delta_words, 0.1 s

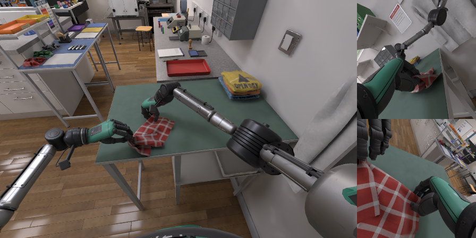R -129 508 487, 0 100 1, -90 -1 44, 24, tips 15 28 123, 21 67 125, 4 67 125, -13 65 122, -27 67 109. L -194 465 332, 63 74 23, -70 67 -24, 0, tips 16 -47 121, 22 -57 125, 4 -54 125, -13 -51 122, -27 -52 109. Base. Head -8 45. Camera 1423, 0 72 69, 100 0 0

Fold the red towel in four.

R right 3 down 2 near 2 tipaway 0 close 6t500501501i500495500m500495500r500497500l500497500 L away 1t502482491i498515494m501507497 B500500500
